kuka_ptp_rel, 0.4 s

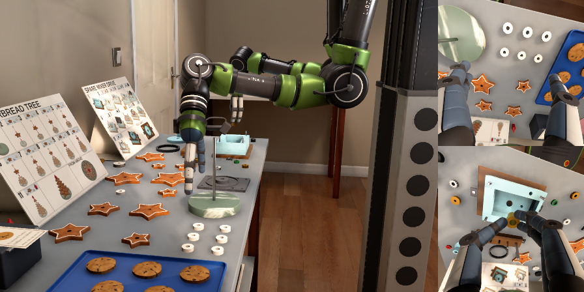R joints 23 -12 114 -30 -78 -124, 379 -395 986, 3 5 -100, -21 98 4, 12, tips 0 -14 145, 12 13 146, -12 17 147. L joints 6 3 97 -39 -93 -103, 484 330 986, 0 0 -100, 5 100 0, 126, tips 0 75 145, 12 -74 147, -12 -74 147. Torso joints 816. Base. Camera 408 1281 1302, 2 -97 -25, -100 -2 1

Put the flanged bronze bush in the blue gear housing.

R: PTP_REL {A1 0.24, A2 0.07, A3 -1.43, A4 -0.07, A5 1.30, A6 0.48}
R: GRIP(0.0)
